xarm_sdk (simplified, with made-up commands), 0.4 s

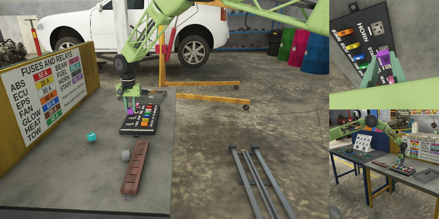R 1063 -181 68, 0 1 -100, 92 38 0, 28. Base. Camera 484 572 510, 42 -81 -42, -89 -45 -2
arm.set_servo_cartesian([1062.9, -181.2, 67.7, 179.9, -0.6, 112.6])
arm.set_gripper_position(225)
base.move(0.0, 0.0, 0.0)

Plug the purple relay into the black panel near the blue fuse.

arm.set_servo_cartesian([1064.0, -182.9, 54.9, 179.9, -0.2, 112.7])
arm.set_gripper_position(0)
base.move(-0.1, 0.0, 0.0)
